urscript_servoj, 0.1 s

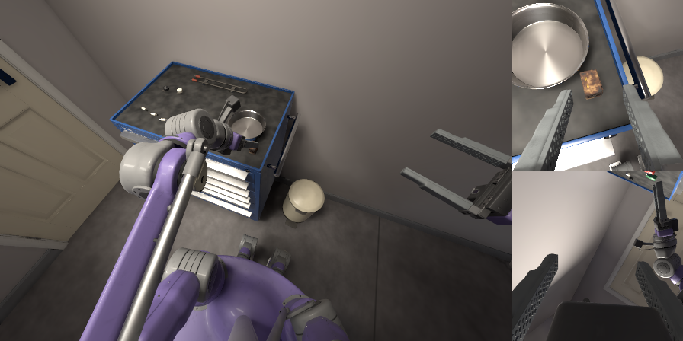R joints 49 -16 88 90 115 60, 293 -201 1237, 40 91 -7, -87 35 -36, 80. L joints 11 -38 78 25 47 148, 325 173 1066, 61 -18 -77, -19 -98 7, 51. Torso joints 241. Camera 20 24 1497, 44 17 -88, 36 -93 0
servoj([0.8564, -0.2819, 1.5314, 1.5684, 2.0101, 1.0482]) # right
rq_move(0) # right
servoj([0.1937, -0.6702, 1.3582, 0.4441, 0.8169, 2.5860]) # left
rq_move(92) # left
set_torso([0.241])

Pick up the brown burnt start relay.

servoj([0.0910, -0.5834, 1.3898, 0.2050, 0.8917, 2.8267]) # left
